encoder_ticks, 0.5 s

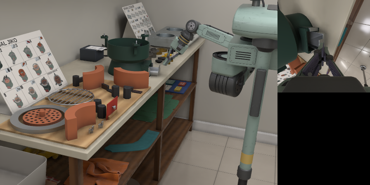R joints 108 94 -77 90 110 -73 60, 607 -459 75, 54 11 -83, -81 -18 -55, 0. Torso joints 602. Base. Camera 94 1407 606, 32 -88 -35, -94 -35 3
3274,3122,1172,3072,3303,1213,2735,0,602,0,0,2048

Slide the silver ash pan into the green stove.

3213,3104,1138,3055,3259,1277,2800,0,600,0,0,2048
